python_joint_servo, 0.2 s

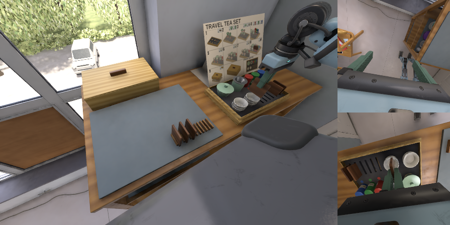R joints 124 98 -82 110 -86 103 15, 350 -555 137, -1 0 -100, 6 100 0, 5. L joints 9 126 37 101 125 -94 30, 445 380 293, 0 0 -100, 0 -100 0, 110. Torso joints 365. Base. Head -30 51. Camera 195 -38 441, 55 -32 -78, -50 -87 0
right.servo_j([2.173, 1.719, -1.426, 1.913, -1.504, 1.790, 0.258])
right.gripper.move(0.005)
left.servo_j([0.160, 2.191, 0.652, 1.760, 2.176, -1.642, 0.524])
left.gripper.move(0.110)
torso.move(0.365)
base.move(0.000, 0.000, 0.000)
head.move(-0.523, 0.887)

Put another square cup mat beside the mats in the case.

right.servo_j([2.145, 1.727, -1.404, 1.747, -1.546, 1.793, 0.080])
right.gripper.move(0.000)
left.servo_j([0.158, 2.192, 0.651, 1.761, 2.176, -1.641, 0.525])
